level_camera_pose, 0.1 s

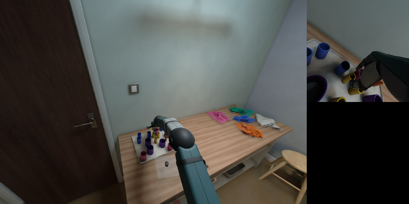R 3 668 737, -1 100 2, -21 -2 98, 21, tips 15 22 124, 15 72 125, 6 43 74. Base. Camera 1530, 0 44 90, 100 0 0
R501667434499600502479498598021t500500500i500500500m500500500 B500500500

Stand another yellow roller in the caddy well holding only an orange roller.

R501672434499600502479498598021
